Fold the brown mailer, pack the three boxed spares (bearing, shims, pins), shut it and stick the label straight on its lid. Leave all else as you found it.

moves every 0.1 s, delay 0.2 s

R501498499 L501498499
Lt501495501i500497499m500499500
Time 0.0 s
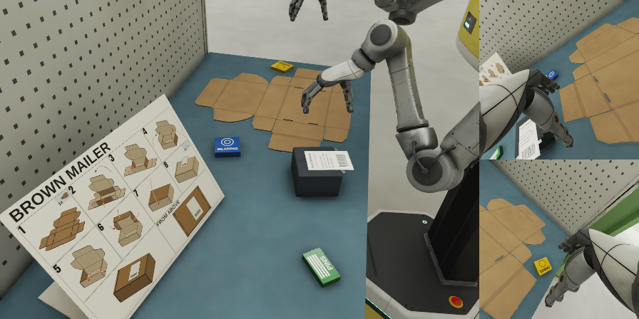C539 R564616603500600500400500509103t509490633i525612635m507613635r489613631e660613622 L562636478500600500600500491103t509510633i525388635m507387635r489387631e616642417

Lt504473505i501484493m500490499r500496499
L501499499t511435500i503468481m499475495r498487496
Lt517407479i504464474m499462487r495468484
Lt517415466i503474478m498461478r494468482
Li501488488m499478485r494472479
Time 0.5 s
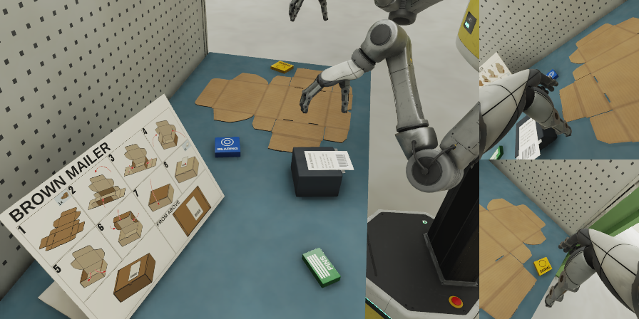C539 R564616603500600500400500509103t509490633i525612635m507613635r489613631e660613622 L562636478500600500600500491093t513483638i526372628m506376634r488382630e616642417

Lm499489490
Lt502493493i500497496m500494494
Lt501496495
Rt501505501i500504499m500501500
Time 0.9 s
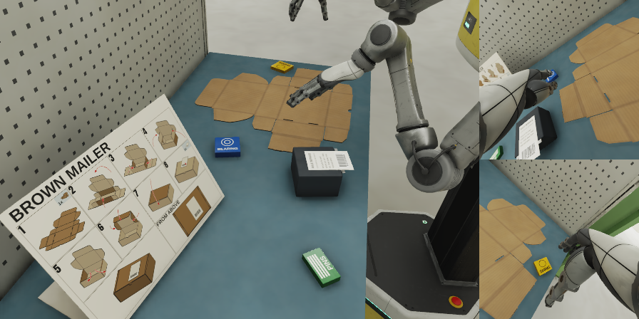C539 R564616603500600500400500509103t509490633i525612635m507613635r489613631e660613622 L562636478500600500600500491039t529400606i528349610m505339615r481345607e616642417

Rt504527505i501516493m500510499r500504499
Rt511565500i503531482m499525495r498513496
Rt517593479i504536474m499537487r495532484
Rt517586466i503526478m498539478r494532482
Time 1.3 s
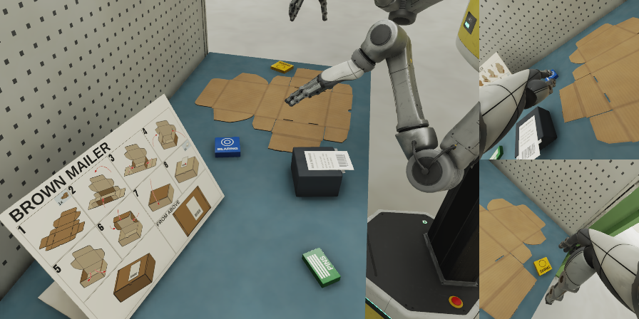C539 R564616603500600500400500509102t510498635i525617633m507615635r489614631e660613622 L562636478500600500600500491038t530396601i528349609m505335610r481344605e616642417

Ri501512488m499522485r494528479
Ri500506494m499511490
Rt502509491i500504495m500506494
Rm500505496r500502498
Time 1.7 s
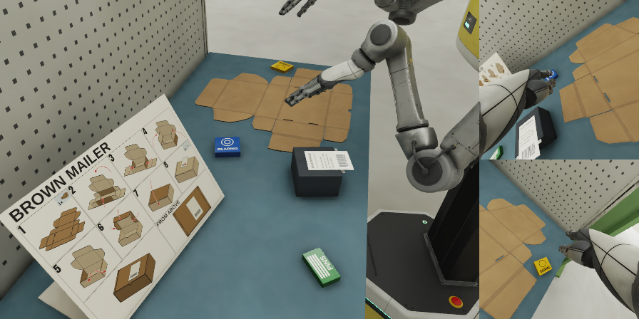C539 R564616603500600500400500509042t528596610i528650611m505659616r482650612e660613622 L562636478500600500600500491038t530396601i528349609m505335610r481344605e616642417

R500498497i501503496m500503497
R496498491498500499500
R490499480496501498500e484499498
R483500467494501497500e474497498
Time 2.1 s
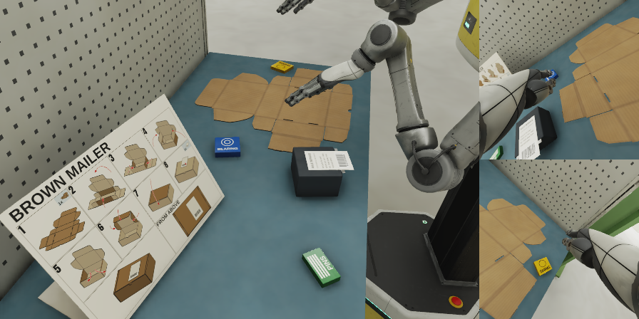C539 R564616603500600500400500509037t530605601i528651609m505666611r481657605e659613622 L562636478500600500600500491038t530396601i528349609m505335610r481344605e616642417

R477499456492502495500e464494497
R474498447491503493500e454491494
R474496440492504492500e448486492
R476495437494505491500e446481491
